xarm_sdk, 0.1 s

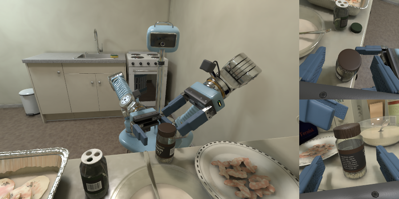R 504 321 967, 43 90 -2, 90 -43 0, 94. L 512 367 1041, 68 -49 -55, -59 -81 0, 82. Camera 834 505 1251, -75 -51 -41, -57 82 3
right.set_servo_cartesian([503.8, 321.3, 967.0, -178.8, -89.1, 63.3])
right.set_gripper_position(850)
left.set_servo_cartesian([512.2, 367.4, 1040.9, 179.8, -56.6, -35.7])
left.set_gripper_position(746)

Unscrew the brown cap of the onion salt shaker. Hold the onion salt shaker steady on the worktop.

right.set_servo_cartesian([518.5, 341.6, 961.5, -129.1, -89.9, 14.1])
right.set_gripper_position(705)
left.set_servo_cartesian([521.2, 358.0, 1028.3, 179.5, -50.2, -35.6])
left.set_gripper_position(651)
